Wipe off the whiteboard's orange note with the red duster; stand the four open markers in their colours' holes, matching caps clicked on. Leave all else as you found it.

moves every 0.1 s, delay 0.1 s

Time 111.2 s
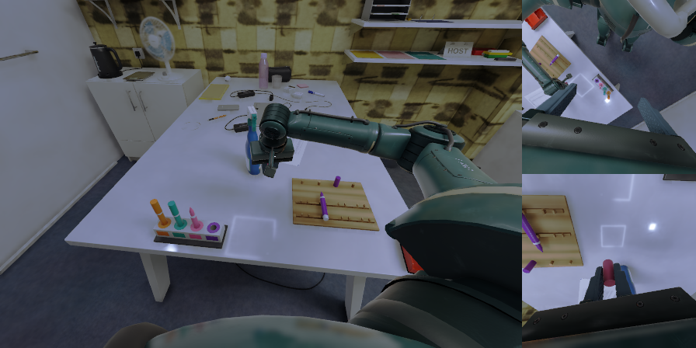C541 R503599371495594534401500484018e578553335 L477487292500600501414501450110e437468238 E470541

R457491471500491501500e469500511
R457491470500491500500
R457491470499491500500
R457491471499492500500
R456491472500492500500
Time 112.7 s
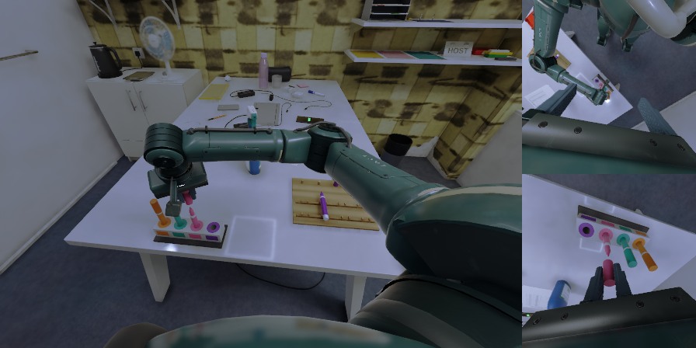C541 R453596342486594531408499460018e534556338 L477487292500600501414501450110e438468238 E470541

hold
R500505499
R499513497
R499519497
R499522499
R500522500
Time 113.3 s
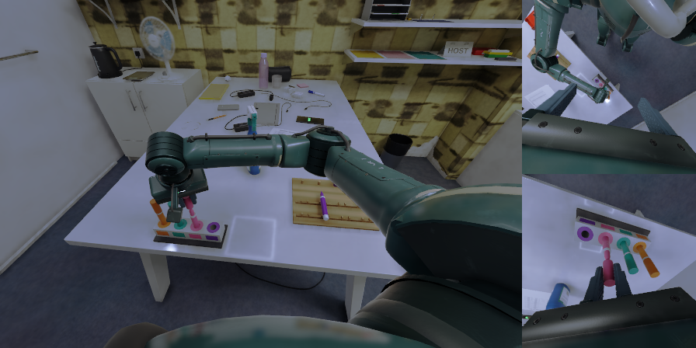C541 R453602342486594531408500460018e534560337 L477487292500600501414501450110e438468238 E470541

R500520500
R500519499
R500520499e501505498
R500524500
R501524500499499499500
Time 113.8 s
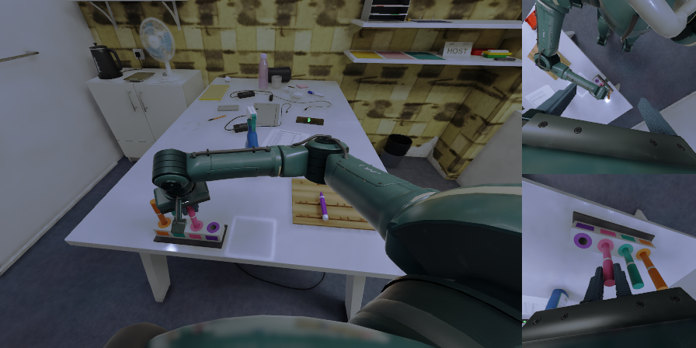C541 R452608342485593533408499461018e534562338 L477487292500600501414501450110e437468238 E470541

R501515500
R501498499
R501490499
R500489500
R500494499
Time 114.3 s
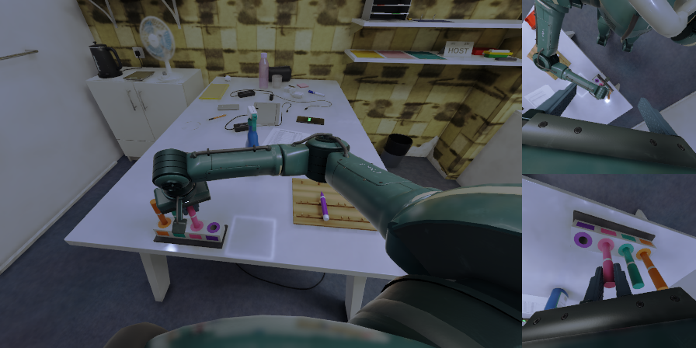C541 R453606342486594532408500460018e534560337 L477487292500600501414501450110e437468237 E470541

hold
hold
R500505499
R500509499499500500516
R500508499
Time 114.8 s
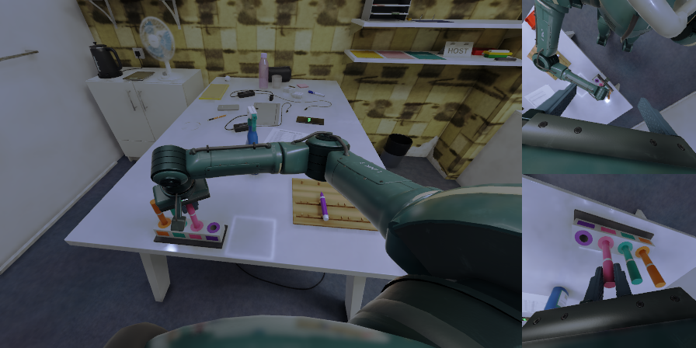C541 R453607342486594532408500460018e534561337 L477487292500600501414501450110e437468238 E470541

hold
hold
hold
hold
hold
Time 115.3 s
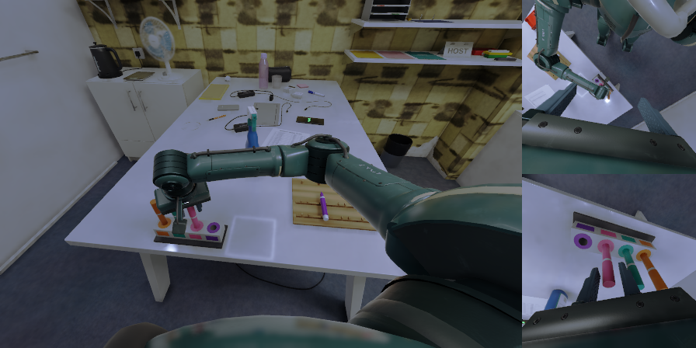C541 R453609342486594531408500460034e534562337 L477487292500600501414501450110e437468238 E470541

hold
hold
hold
hold
hold
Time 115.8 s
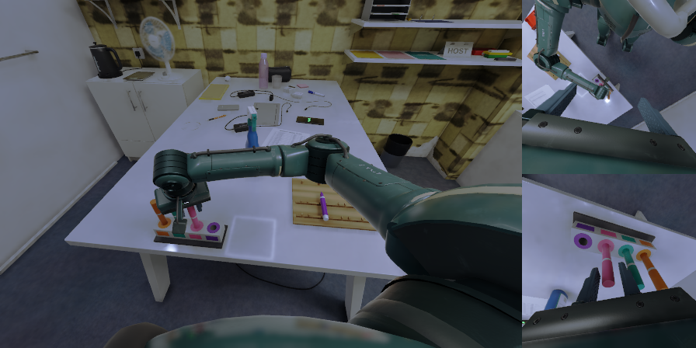C541 R453609342486594531408500460034e534562337 L477487292500600501414501450110e437468238 E470541

hold
R504479494
R511462491499501500500
R527470498495504499500
R542491509490506498500e537494506
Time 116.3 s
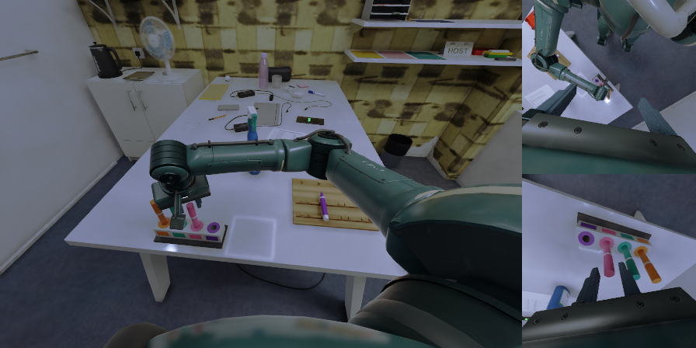C541 R456599339486594530408499461034e538558339 L477487292500600501414501450110e437468238 E470541

R549504515487507498500
R550508517487507498503
R550510516488507497500
R549510516488506497500
R550510517487506498500
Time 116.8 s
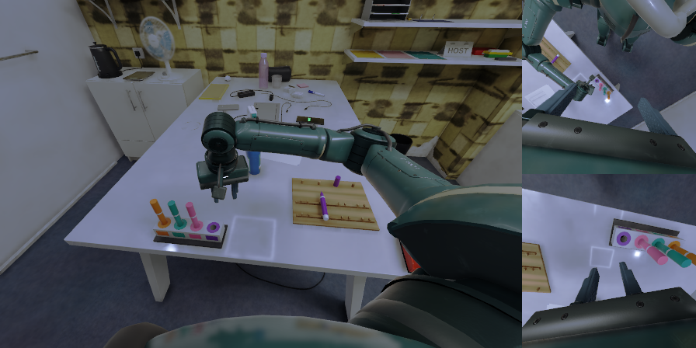C541 R482601347493599510404495473037e563558338 L477487292500600501414501450110e437468238 E470541

R549509517487507498500
R549509516488507497500
R549509516488507497500e531493490
R549509516488507498503
R549508517488507498500
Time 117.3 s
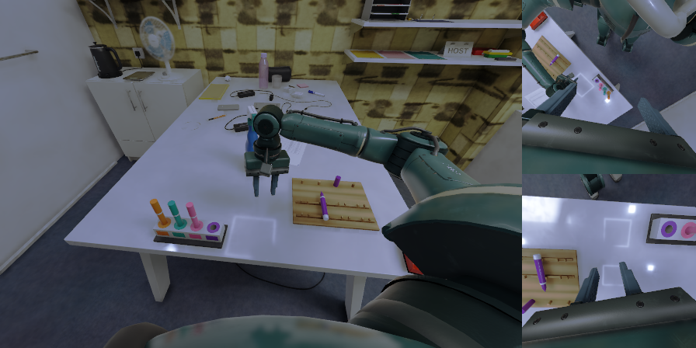C541 R509605356496599487401494487037e581556333 L477487292500600501414501450110e437468238 E470541

R549508516487507498500
R548508516488507498500
R549508516488507497500
R549508516488507497500
R548507517488506498500
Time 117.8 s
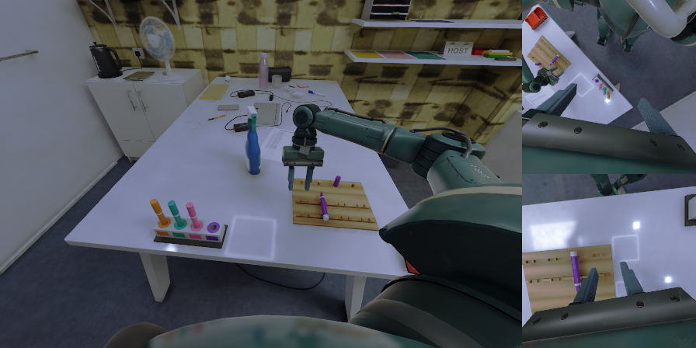C541 R535610365496594465400496501040e588555329 L477487292500600501414501450110e437468238 E470541

R546509516488506498500
R536521511491505498500
R524530505494503498500
R512523502497502498500
R504508501
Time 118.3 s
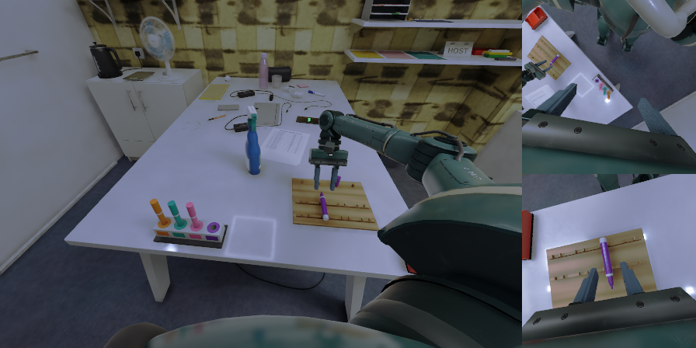C541 R554620371494587450401499511040e584559330 L477487292500600501414501450110e437468237 E470541

R500501500
hold
hold
hold
R499513490500500500494
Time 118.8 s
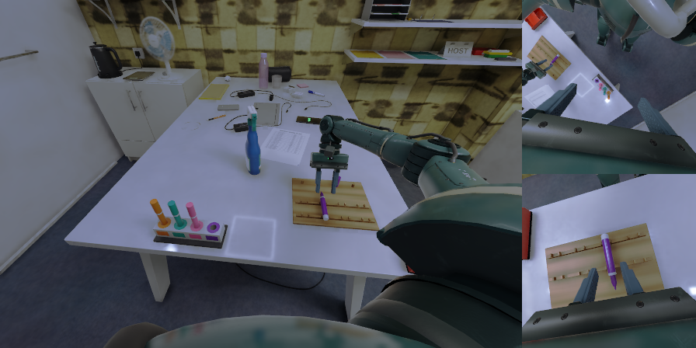C541 R555620371495587450401500511040e585559330 L477487292500600501414501450110e437468238 E470541

R497526481e510505493
R497529481
R498522486
R499513492
hold
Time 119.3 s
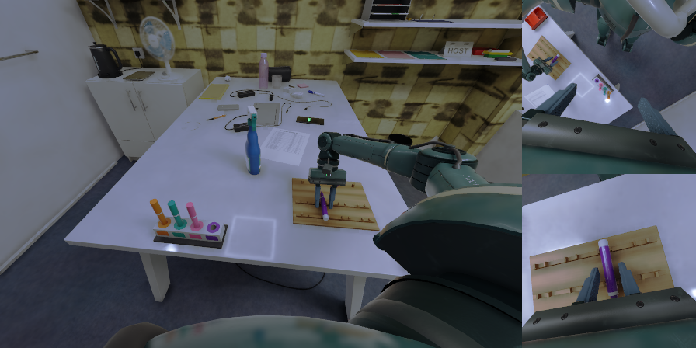C541 R554632363495587450401500511034e588562327 L477487292500600501414501450110e437468238 E470541

hold
R500500500500500501466
hold
R500500500500500500500
hold
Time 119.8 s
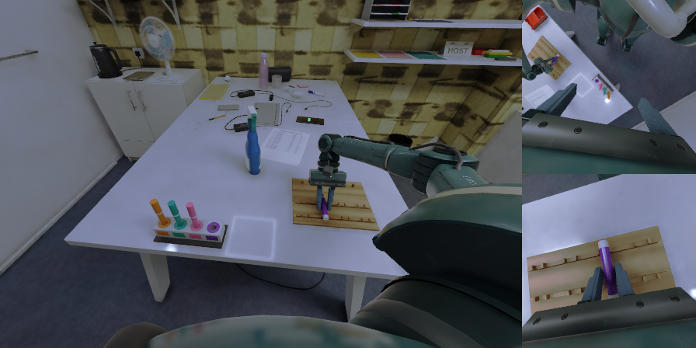C541 R554632363494587450401500512016e588562327 L477487292500600501414501450110e437468238 E470541

hold
hold
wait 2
R500481501502500500500
R498463501505499501500
R492458499509498502500
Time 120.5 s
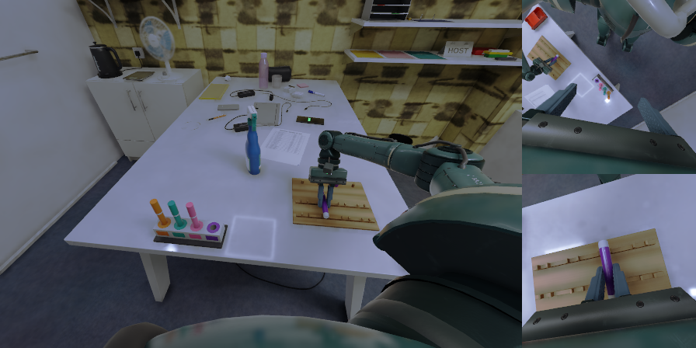C541 R553624364494588454401499511015e592558325 L477487292500600501414501450110e437468237 E470541

R483463495513496502500
R474474492516495502500
R466486488517496503500
R461493486517496503500
R460495486517495503500
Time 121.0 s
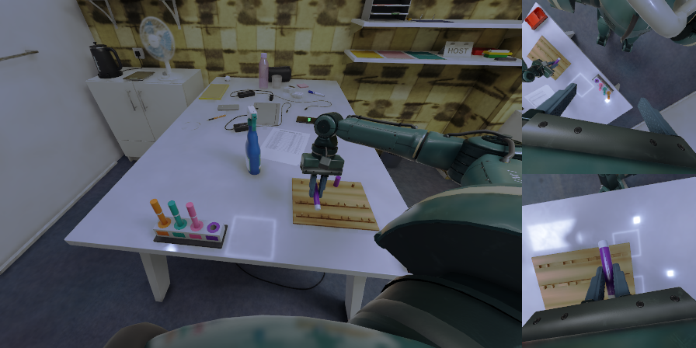C541 R539612359493598481400494502015e599552321 L477487292500600501414501450110e437468238 E470541

R460495485518495504500
R459494485518495504500e495500504
R460494485518495503500
R459494486518495503500
R460494485517495503500
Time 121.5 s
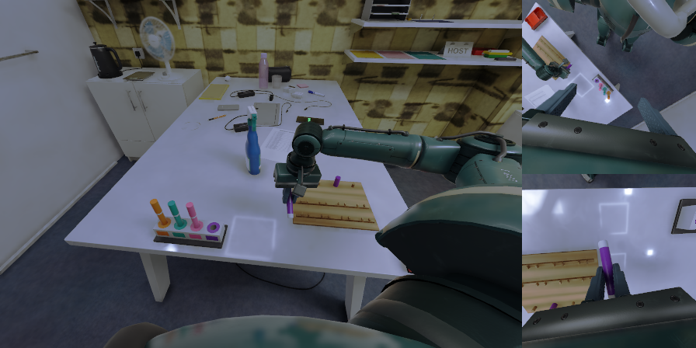C541 R517609351488598513401490490015e596554324 L477487292500600501414501450110e437468238 E470541

R460494485517496503500
R460493485518496503500
R459493485518495503500
R459492485518495503500
R460492485518495503500e458517512
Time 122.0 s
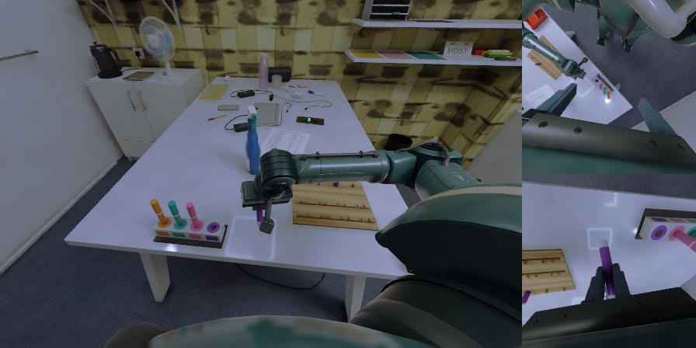C541 R495606342481588543403490478015e579563331 L477487292500600501414501450110e437468238 E470541

R459492485518495503500e454515511
R459491485518495503500e451514508
R460491485517496503500e450514504
R460492485518496503500e451512502
R464494491518495503500
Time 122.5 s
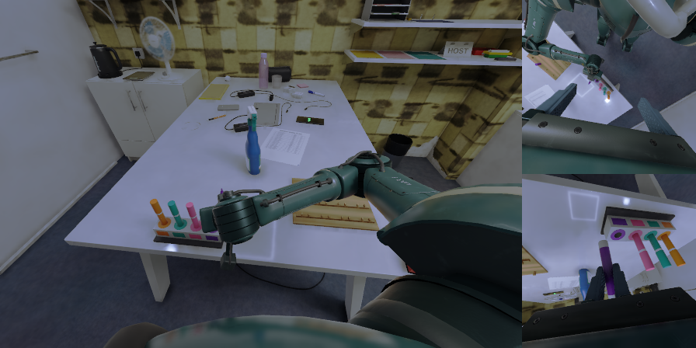C541 R473602334473569567406495467015e553571334 L477487292500600501414501450110e437468238 E470541

R469496499517495503500
R482503514514496502500
R494510525511497502500
R501514521506498501500
R501513509502499500500e506500500
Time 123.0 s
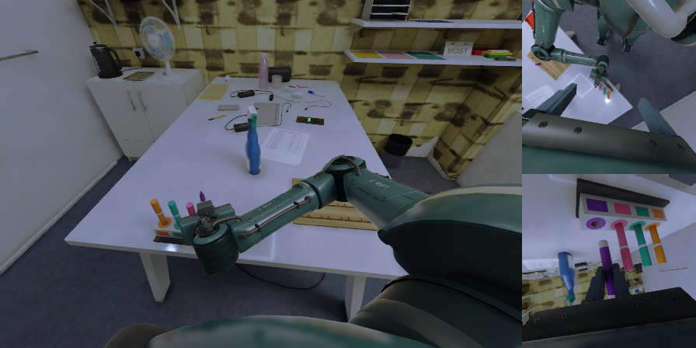C541 R465604341466550579408500461015e548572334 L477487292500600501414501450110e437468237 E470541

R501508503
hold
hold
hold
R500509501
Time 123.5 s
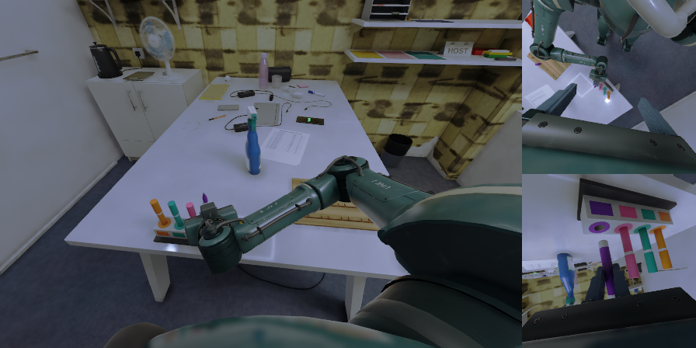C541 R465606341466550579408500461015e549572334 L477487292500600501414501450110e437468238 E470541

R500517502
R500516501
R500512500
R500514499
R500517499e499505498
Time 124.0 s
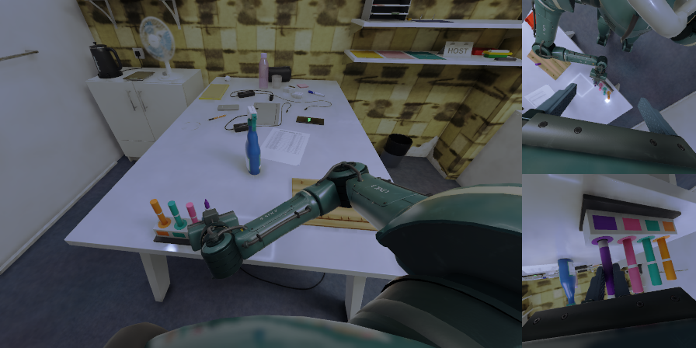C541 R465614342466550579408500461015e550576332 L477487292500600501414501450110e437468238 E470541

R500520500e499505497
R500520500e500506496
R500513499
R500505499
R500501500
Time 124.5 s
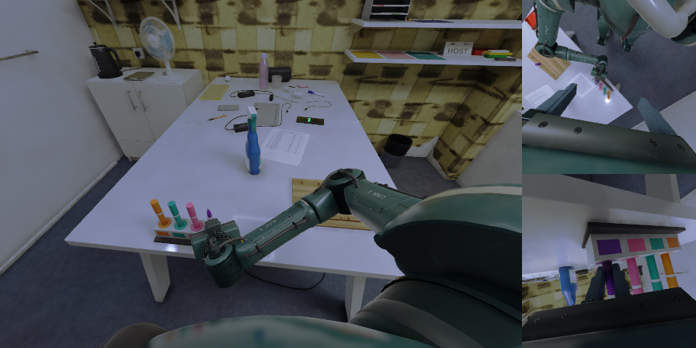C541 R465622342466550580408500461015e549578331 L477487292500600501414501450110e437468237 E470541

hold
hold
R500499500500500500517
hold
hold
hold
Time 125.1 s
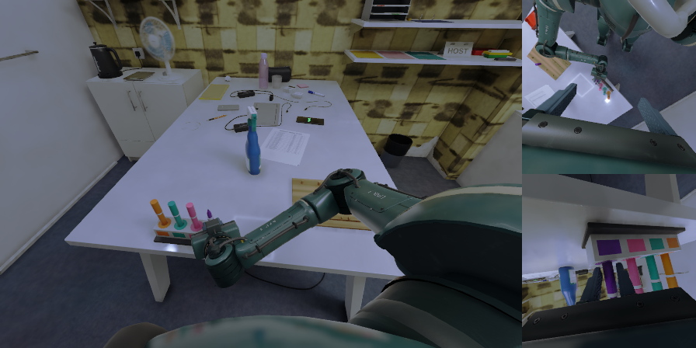C541 R465622342466550579408500461032e549578331 L477487292500600501414501450110e437468238 E470541

hold
hold
hold
hold
hold
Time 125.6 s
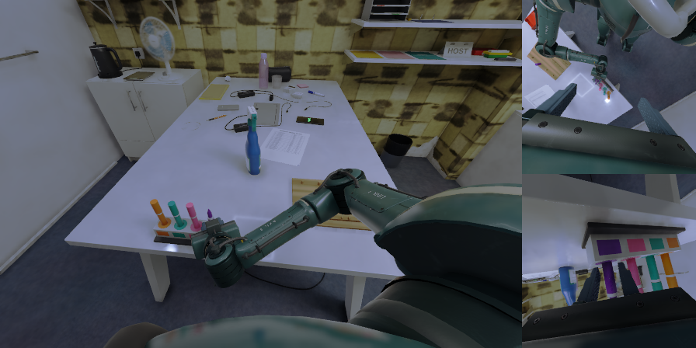C541 R465622342466550579408500461032e549578331 L477487292500600501414501450110e437468238 E470541

hold
hold
hold
hold
hold
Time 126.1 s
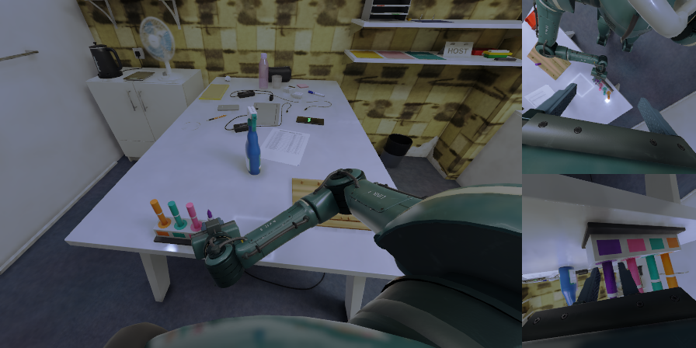C541 R465622342466550579408500461032e549578331 L477487292500600501414501450110e437468238 E470541

hold
hold
hold
R507486485499500500500
R515471471498501500500
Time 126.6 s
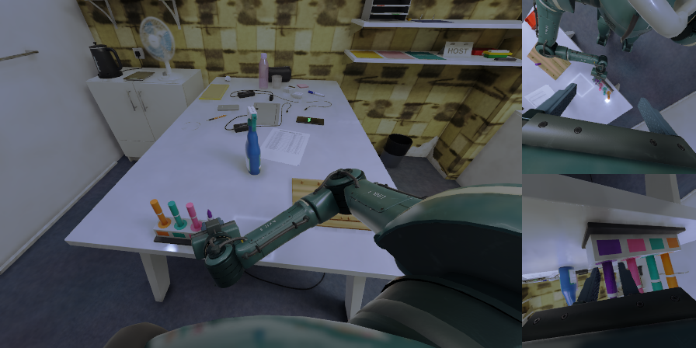C541 R466620340466551579408500461032e550578331 L477487292500600501414501450110e437468237 E470541

R524464476496503499500e507492505
R530466492493505499500e516486507
R539478510492507499500e534483506
R546493523491507498503e550480502
R549501529491507498500e558477497
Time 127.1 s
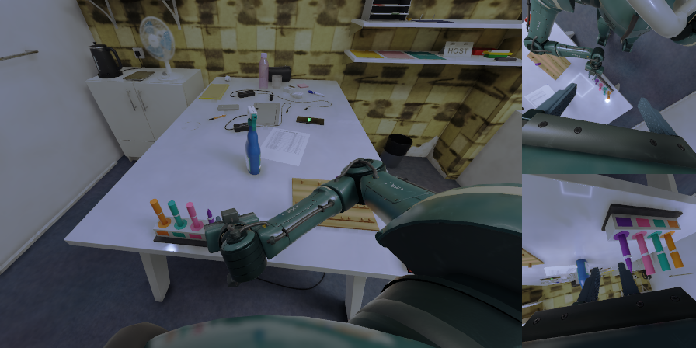C541 R484607338474561575405497469035e564571333 L477487292500600501414501450110e437468238 E470541

R548502530491506499500e556474491
R549503529492506498500e555473487
R549503529492506498500e552472483
R548503529491507498500e546472481
R548503530491507499503e541472478
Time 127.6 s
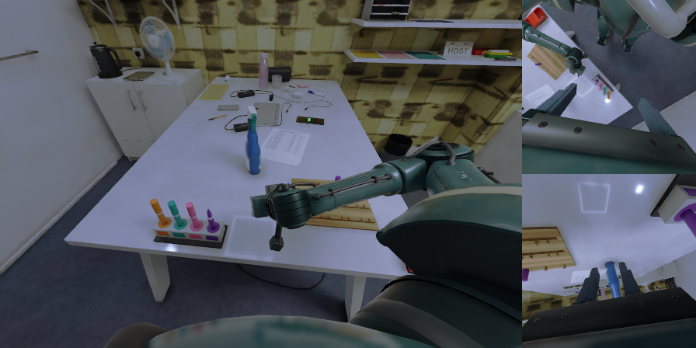C541 R510608353484573567402496481035e592557326 L477487292500600501414501450110e437468238 E470541

R548503529491506499500
R548503528491506498500
R548502528491507498500
R548503529491507498500
R547503529492506498500
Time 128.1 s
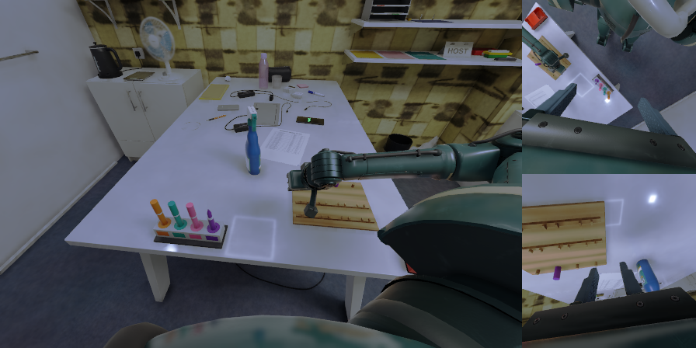C541 R538610371494584553400496495038e608545314 L477487292500600501414501450110e437468238 E470541

R548503528492506498500
R548502527491506498503
R548502527491506498500
R547502528491506499500
R546505527492506499500
